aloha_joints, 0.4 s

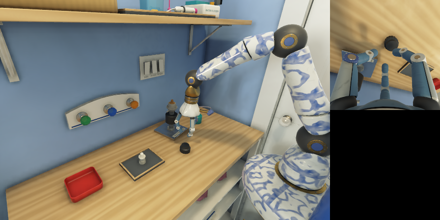R joints -20 23 11 103 -2 53 -69, 453 232 97, 0 6 -100, -18 98 6, 40, tips 0 -27 146, 25 14 146, -24 14 147. Torso joints 502. Camera -77 687 552, 76 -47 -45, -52 -85 2
[-0.357, 0.410, 0.186, 1.790, -0.030, 0.922, -1.211, 0.28, 0.000, -0.027, 0.146, 0.025, 0.014, 0.146, -0.024, 0.014, 0.147, 0.502]

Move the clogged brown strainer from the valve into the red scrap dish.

[-0.352, 0.368, 0.126, 1.714, 0.011, 1.011, -0.996, 0.13, 0.000, -0.015, 0.142, 0.009, 0.005, 0.139, -0.008, 0.005, 0.139, 0.502]
